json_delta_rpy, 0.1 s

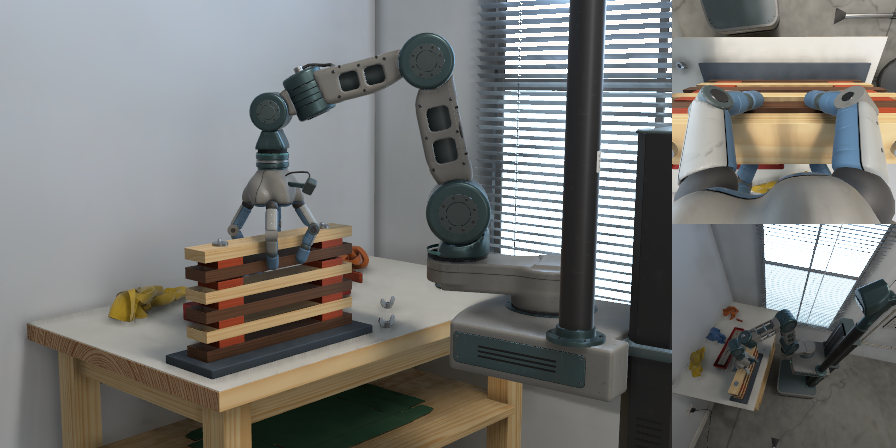R 498 235 1014, 0 0 -100, 77 64 0, 78, tips 0 -48 157, 49 0 157, 0 48 157, -48 0 157. Base. Camera -646 1482 1337, 62 -77 -16, -78 -62 0

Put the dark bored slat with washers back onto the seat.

{"arm": {"grip": 0.39}}
